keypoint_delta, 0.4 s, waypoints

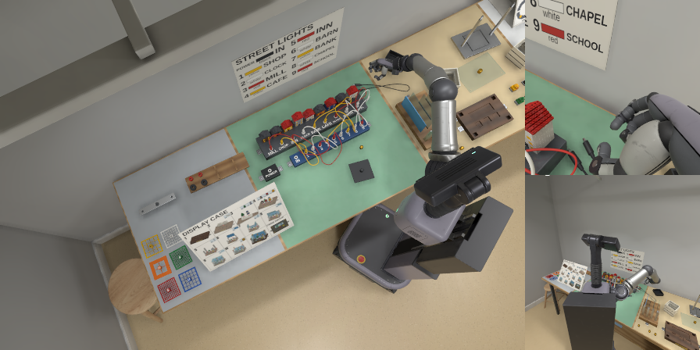R 354 1569 894, -51 81 -30, -51 0 86, 11, tips 14 23 90, 14 56 91, 5 37 62, -8 33 55. Base. Camera 1687, -9 96 27, 100 9 0

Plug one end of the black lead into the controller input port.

R527530512493501506494501516t500500500i499500500m500500500r500500501 B500500500
